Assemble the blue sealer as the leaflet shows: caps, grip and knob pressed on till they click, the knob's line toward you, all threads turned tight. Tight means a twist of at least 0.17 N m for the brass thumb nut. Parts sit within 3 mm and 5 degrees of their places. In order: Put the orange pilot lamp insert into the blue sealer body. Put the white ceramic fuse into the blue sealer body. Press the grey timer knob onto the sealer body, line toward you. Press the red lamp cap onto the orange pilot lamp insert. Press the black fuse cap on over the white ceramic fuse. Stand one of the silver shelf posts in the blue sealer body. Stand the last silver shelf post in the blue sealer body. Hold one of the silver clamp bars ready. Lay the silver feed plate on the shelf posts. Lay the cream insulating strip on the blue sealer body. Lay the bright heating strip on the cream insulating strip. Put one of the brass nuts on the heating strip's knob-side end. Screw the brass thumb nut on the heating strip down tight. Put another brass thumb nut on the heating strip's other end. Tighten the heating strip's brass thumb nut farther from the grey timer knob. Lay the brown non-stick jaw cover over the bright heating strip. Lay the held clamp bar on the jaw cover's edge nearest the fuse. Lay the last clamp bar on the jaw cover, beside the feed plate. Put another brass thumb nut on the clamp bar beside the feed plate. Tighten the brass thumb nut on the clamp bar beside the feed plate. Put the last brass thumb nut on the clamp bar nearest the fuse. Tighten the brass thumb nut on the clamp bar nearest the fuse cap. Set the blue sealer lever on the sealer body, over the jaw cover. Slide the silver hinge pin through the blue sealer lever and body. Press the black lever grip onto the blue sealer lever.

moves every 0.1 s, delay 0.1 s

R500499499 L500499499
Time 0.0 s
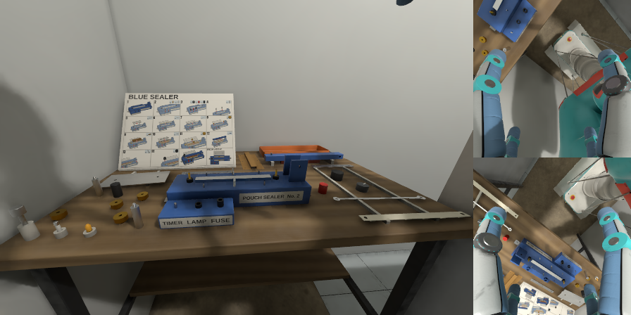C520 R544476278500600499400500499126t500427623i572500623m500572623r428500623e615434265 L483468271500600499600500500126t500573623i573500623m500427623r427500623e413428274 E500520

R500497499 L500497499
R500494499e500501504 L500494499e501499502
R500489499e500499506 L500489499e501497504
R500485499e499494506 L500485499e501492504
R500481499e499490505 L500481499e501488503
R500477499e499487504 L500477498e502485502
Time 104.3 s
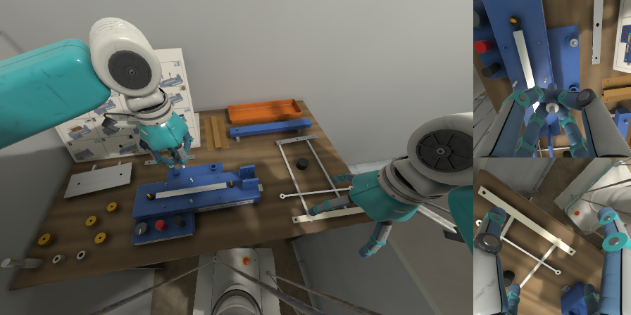C555 R558581268500600500400500499126t500427623i572500623m500572623r428500623e570541198 L466573297500600500427500569008t500511623i511500623m500489623r489500623e406525257 E500555

L522516522500511501500
L526523525500512501500
L524529523500510500500t500486492i481501489m500519489r519501489
L519531519500507500500
L513527513500504500500
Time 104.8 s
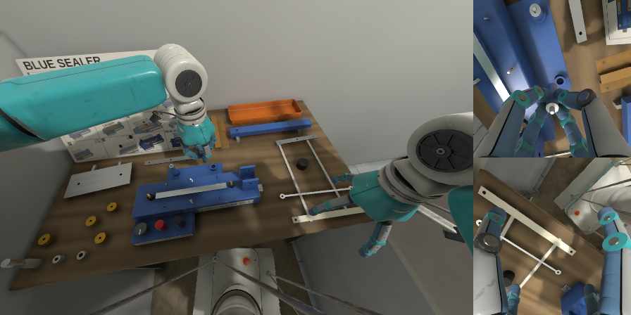C555 R558581268500600500400500499126t500427623i572500623m500572623r428500623e570541198 L479587310499600499441500581008t500511623i511500623m500489623r489500623e424522266 E500555

L508520507
L504511503
L501503500
hold
hold
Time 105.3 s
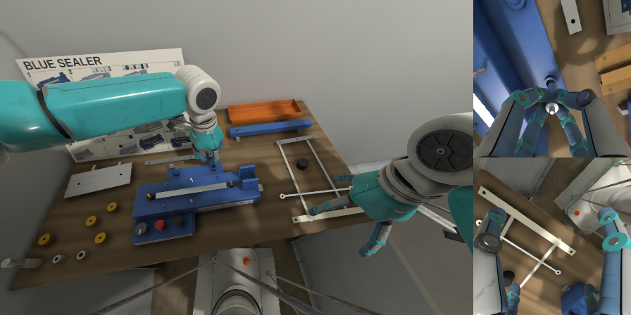C555 R558581268500600500400500499126t500427623i572500623m500572623r428500623e570541198 L481593313500600500442500582008t500511623i511500623m500489623r489500623e429522267 E500555

hold
L500500499
L501501498
L501502497500501500500
L500503498i481501488r519501488
L500503499
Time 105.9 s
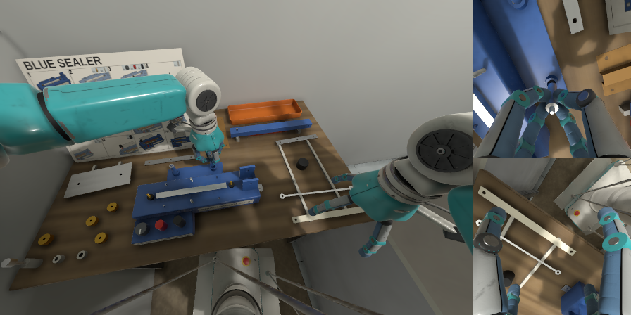C555 R558581268500600500400500499126t500427623i572500623m500572623r428500623e570541198 L481594312500600500443500582008t500511623i511500623m500489623r489500623e429522266 E500555

L500502499
L501503499
L501504500
L500504500t500486491i481501488r519501488
L500504499i481501488r519501488
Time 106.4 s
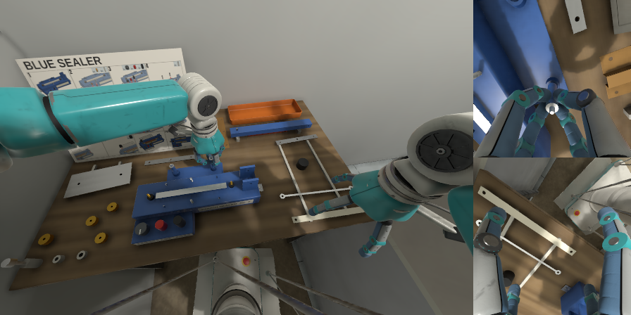C555 R558581268500600500400500499126t500427623i572500623m500572623r428500623e570541198 L481597312500600500443500582008t500511623i511500623m500489623r489500623e430522266 E500555

L500504499i481501488r518501488
L500504500i481501489r518501489
L500504500i481501489r518501489
L500503499i481501488r518501489
hold
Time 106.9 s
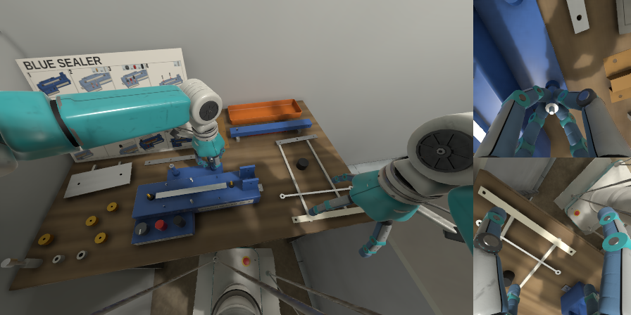C555 R558581268500600500400500499126t500427623i572500623m500572623r428500623e570541198 L482600312500600500443500582008t500511623i511500623m500489623r489500623e431523266 E500555

L500499499
hold
hold
hold
hold
L499499500
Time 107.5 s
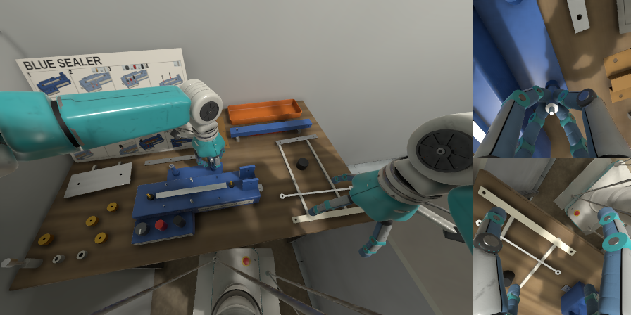C555 R558581268500600500400500499126t500427623i572500623m500572623r428500623e570541198 L482599312500600500443500582008t500511622i511500623m500489623r489500623e431523266 E500555

Lt500493496i490501495m500510495r510501495
L500498500t500499500i499500500m500501500r501500500
Lt500501500i501500500m500499500r499500500
Lt500502500i502500500m500497500r498500500
Lt500503499i503500499m500497499r497500499
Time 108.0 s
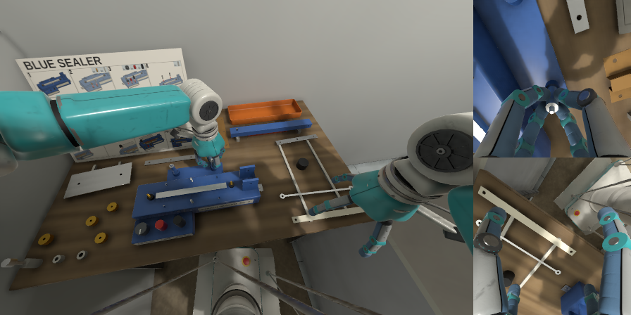C555 R558581268500600500400500499126t500427623i572500623m500572623r428500623e570541198 L482599312500600500443500582011t500512623i512500624m500488624r487500624e431523266 E500555

Lt500505499i506500499m500494499r495500499
Lt500504500m500495500
Lm500497500r497500500
Lr498500501
R503499504 L500493499
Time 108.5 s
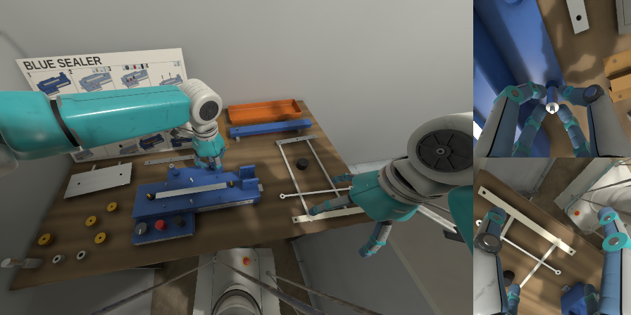C555 R558581268500600500400500499126t500427623i572500623m500572623r428500623e570541198 L481599312500600500443500582022t500517623i518500623m500482623r483500622e431523266 E500555

R508498513 L500483499
R515498524 L499476500
R521498533 L500473500
R523498537 L500478500
R523498537 L500488500i499500500
